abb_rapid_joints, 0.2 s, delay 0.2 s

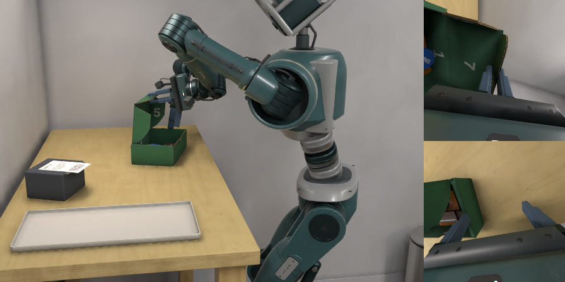R joints 80 45 -77 99 -94 83 -136, 496 -160 66, 11 22 -97, 18 -96 -20, 110. L joints 121 6 -121 122 -141 99 41, 490 34 201, 97 15 -20, 20 3 98, 12. Torso joints 393. Base. Camera -157 1500 512, 28 -92 -27, -96 -29 0
T_ROB_R: MoveAbsJ [80.0,44.7,-76.7,99.5,-93.6,83.4,-136.4], vmax, fine, tool0;
T_ROB_R: g_MoveTo 110.0;
T_ROB_L: MoveAbsJ [121.0,6.0,-120.6,121.9,-141.3,99.0,40.9], vmax, fine, tool0;
T_ROB_L: g_MoveTo 12.2;
Set_torso [392.5];
Set_base [0.0,0.0,0.0];

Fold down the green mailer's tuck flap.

T_ROB_R: MoveAbsJ [79.8,44.1,-77.8,99.3,-95.0,83.8,-136.1], vmax, fine, tool0;
T_ROB_L: MoveAbsJ [118.1,3.6,-123.8,120.7,-143.1,99.6,44.0], vmax, fine, tool0;
T_ROB_L: g_MoveTo 25.9;
Set_base [-0.1,0.0,0.0];
